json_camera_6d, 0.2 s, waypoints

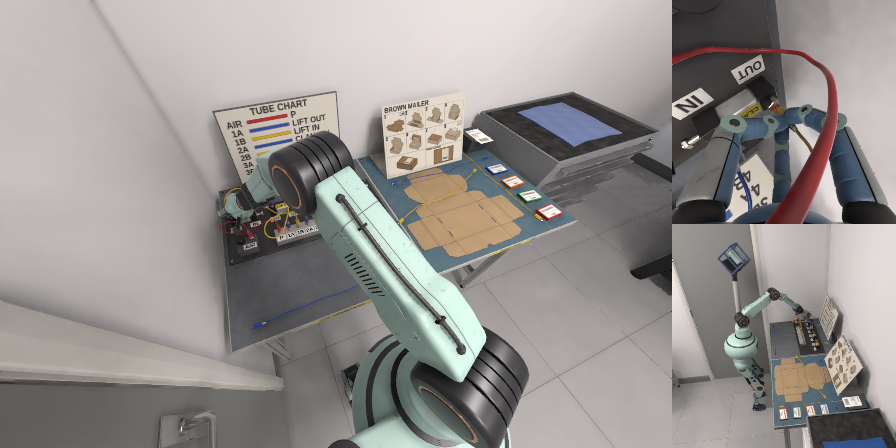R -386 -44 821, -66 18 73, -63 -67 -40, 0, tips 0 -3 139, 10 2 143, -10 2 143. Base. Head -20 53. Camera 709, 0 -60 -80
{"arm": {"position": [-0.386, -0.044, 0.821], "rotation": [-0.416, 0.725, -0.549, -0.629, -0.666, -0.402], "gripper": 0.000, "thumb": [0.000, -0.003, 0.139], "index": [0.010, 0.002, 0.143], "middle": [-0.010, 0.002, 0.143]}, "base": [0.000, 0.000, 0.000], "head": [-0.350, 0.926]}

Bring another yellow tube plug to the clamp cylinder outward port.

{"arm": {"position": [-0.387, -0.043, 0.821], "rotation": [-0.416, 0.720, -0.555, -0.644, -0.664, -0.379], "gripper": 0.000, "thumb": [0.000, -0.003, 0.138], "index": [-0.005, -0.003, 0.132], "middle": [0.005, -0.003, 0.132]}, "base": [0.000, 0.000, 0.000], "head": [-0.350, 0.926]}
